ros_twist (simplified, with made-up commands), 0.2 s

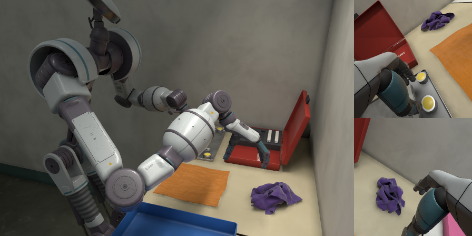R 695 -16 212, 0 0 -100, 100 0 0, 119, tips 21 -14 152, 30 130 154, 6 130 155. L 414 324 79, 3 0 -100, -100 -1 -3, 54, tips 21 -21 153, 30 -95 154, 6 -95 154. Base. Camera 785 -1063 802, -30 87 -38, 94 33 0

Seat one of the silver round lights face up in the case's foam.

right_twist: {linear: {x: 0.000, y: 0.000, z: 0.000}, angular: {x: 0.00, y: 0.00, z: 0.00}}
right_gripper: {position: 0.119}
right_thumb: {thumb_x: 0.000, thumb_y: 0.000, thumb_z: 0.000}
right_index: {index_x: 0.000, index_y: 0.000, index_z: 0.000}
right_middle: {middle_x: 0.000, middle_y: 0.000, middle_z: 0.000}
left_twist: {linear: {x: -0.066, y: -0.046, z: -0.058}, angular: {x: 0.00, y: 0.00, z: 0.00}}
left_gripper: {position: 0.054}
left_thumb: {thumb_x: 0.000, thumb_y: 0.000, thumb_z: 0.000}
left_index: {index_x: 0.000, index_y: 0.000, index_z: 0.000}
left_middle: {middle_x: 0.000, middle_y: 0.000, middle_z: 0.000}
cmd_vel: {linear: {x: 0.000, y: 0.000}, angular: {z: 0.00}}
